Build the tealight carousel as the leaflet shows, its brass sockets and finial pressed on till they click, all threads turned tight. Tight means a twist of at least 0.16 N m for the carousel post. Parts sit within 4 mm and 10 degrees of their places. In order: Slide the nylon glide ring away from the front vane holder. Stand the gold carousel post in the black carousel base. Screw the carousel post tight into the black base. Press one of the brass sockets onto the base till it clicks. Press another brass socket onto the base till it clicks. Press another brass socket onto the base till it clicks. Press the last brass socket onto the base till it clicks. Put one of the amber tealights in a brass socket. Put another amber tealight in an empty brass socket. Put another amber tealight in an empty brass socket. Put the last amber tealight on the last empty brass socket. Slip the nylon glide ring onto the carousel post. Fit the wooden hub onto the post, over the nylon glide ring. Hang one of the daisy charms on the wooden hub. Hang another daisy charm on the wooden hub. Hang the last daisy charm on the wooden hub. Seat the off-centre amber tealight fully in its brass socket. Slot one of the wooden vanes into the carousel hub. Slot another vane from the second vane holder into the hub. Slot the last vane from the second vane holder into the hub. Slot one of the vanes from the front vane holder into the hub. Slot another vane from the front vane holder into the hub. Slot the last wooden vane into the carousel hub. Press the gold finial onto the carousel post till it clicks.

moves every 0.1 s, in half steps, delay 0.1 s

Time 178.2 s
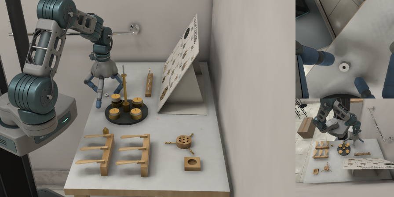C531 R451696591500600500599500485054t500465634i624500638m500538643r376500638e427590537

R500500500t500506498m500490494
Rm500494498
Rt500503499i499500501m500499498r501500501
Rt500501500m500500499
Ri500500499m500498499r501500500
Rt500501499i498500502m500495498r502500502
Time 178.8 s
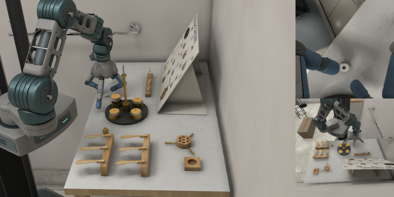C531 R451696591500600500599500485031t500476627i623500639m500527627r377500639e427590537

R500512500i494500505r506500505
R500532498i493500506r507500505
R500542498t500500501i502500498m500500501r498500498
R500538500i504500496m500501502
R500536498i504500497r499500500
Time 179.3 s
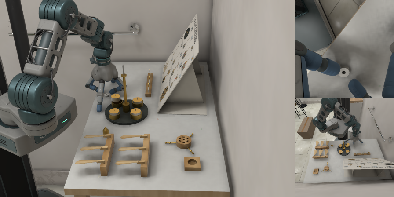C531 R451700592500600500599500485026t500477626i621500641m500522625r378500640e428591539

R500526496r501500501
Ri498500502r503500504
Ri495500505r507500507
Ri494500506r508500508
Rt500505500i492500509m500495500r509500509
R498522492i493500508r508500508
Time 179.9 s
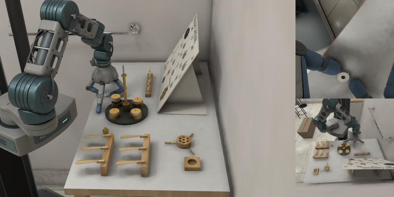C531 R451703592500600500599500485027t500477627i631500631m500523627r369500631e428592540

R498524490t500505500r507500507
R498524490t500504501m500496501
R498524490500502500500t500504501m500496501
Rt500500501m500500501
Rt500500499m500499499r507500508
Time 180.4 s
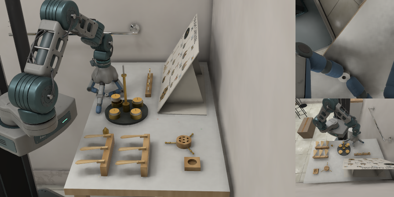C531 R451703591500600500599500485014t500484627i632500630m500517627r369500631e428592540

Rm500498498r508500508
Rt500501499r508500508
Rm500497498r508500508
Rm500497499
hold
R498510494
R500492498502500500500
